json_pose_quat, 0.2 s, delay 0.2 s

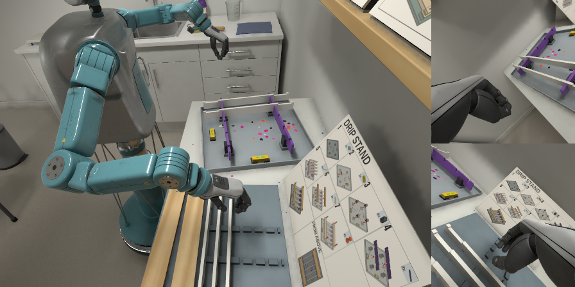R 351 -596 118, 6 4 -100, 99 -12 6, 19, tips 15 30 124, 21 63 125, 4 64 125. L 483 159 212, 0 0 -100, -95 32 0, 0, tips 14 -42 123, 21 -50 125, 4 -49 124. Base. Camera 282 -989 675, 9 76 -65, 98 -19 -8
{"right": {"position": [0.351, -0.596, 0.118], "rotation": [0.005, 0.747, 0.664, 0.037], "gripper": 0.019, "thumb": [0.015, 0.030, 0.124], "index": [0.021, 0.063, 0.125], "middle": [0.004, 0.064, 0.125]}, "left": {"position": [0.483, 0.159, 0.212], "rotation": [0.001, 0.584, -0.812, 0.001], "gripper": 0.000, "thumb": [0.014, -0.042, 0.123], "index": [0.021, -0.050, 0.125], "middle": [0.004, -0.049, 0.124]}, "base": [0.000, 0.000, 0.000]}

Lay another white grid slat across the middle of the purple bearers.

{"right": {"position": [0.333, -0.639, 0.090], "rotation": [0.000, 0.792, 0.611, 0.001], "thumb": [0.015, 0.029, 0.125], "index": [0.021, 0.064, 0.125]}, "left": {"thumb": [0.016, -0.053, 0.119], "index": [0.020, -0.042, 0.122], "middle": [0.004, -0.046, 0.123]}}
